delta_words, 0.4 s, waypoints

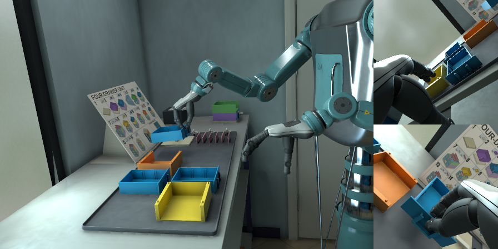R -30 272 1085, 0 100 0, -98 0 18, 0, tips 15 42 124, 20 54 125, 4 53 126. L 180 302 746, -42 91 1, 91 42 -2, 96, tips 15 12 123, 21 -106 124, 4 -106 125. Base. Camera 1184, -2 23 97, 100 9 0

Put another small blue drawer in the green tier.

R right 85 up 11 away 122 tipaway 2 open 1t505539476i499475486m501483490 L right 0
